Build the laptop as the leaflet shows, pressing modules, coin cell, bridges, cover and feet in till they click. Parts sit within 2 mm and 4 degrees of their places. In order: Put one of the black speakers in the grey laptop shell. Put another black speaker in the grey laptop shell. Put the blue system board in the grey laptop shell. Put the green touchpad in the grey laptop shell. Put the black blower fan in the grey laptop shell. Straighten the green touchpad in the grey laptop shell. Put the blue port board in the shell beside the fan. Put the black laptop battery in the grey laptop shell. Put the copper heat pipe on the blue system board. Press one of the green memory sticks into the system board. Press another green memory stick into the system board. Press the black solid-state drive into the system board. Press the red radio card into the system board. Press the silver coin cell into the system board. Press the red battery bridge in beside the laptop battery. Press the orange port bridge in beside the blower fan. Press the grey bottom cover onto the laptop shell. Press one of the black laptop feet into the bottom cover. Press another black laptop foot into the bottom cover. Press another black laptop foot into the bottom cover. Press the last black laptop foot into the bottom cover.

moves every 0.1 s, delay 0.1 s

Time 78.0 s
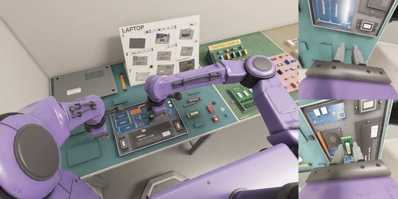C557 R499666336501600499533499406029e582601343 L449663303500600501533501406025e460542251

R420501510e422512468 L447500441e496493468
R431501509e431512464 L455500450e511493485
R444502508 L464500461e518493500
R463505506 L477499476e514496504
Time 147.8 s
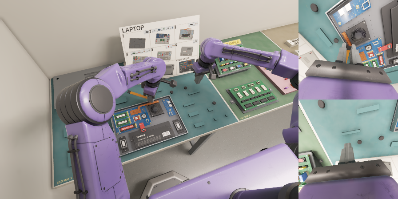C557 R565663384500600500406500466000e634596338 L513666352500600500489500401016e475567292

L553501464500457500500
L538503473500468500500
L524505483500480499500
L512508492500490499500
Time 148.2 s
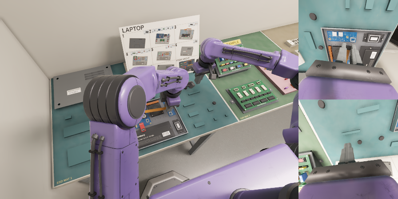C557 R565663384500600500406500466000e634596338 L527666344499600500528500404016e489561289

L505510497
L501508499
L500505500
hold
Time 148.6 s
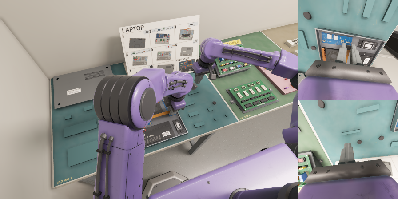C557 R565663384500600500406500466000e634596338 L529669342500600500533500406016e491562289

L500501500
hold
hold
L499502500500499500500
L499504500
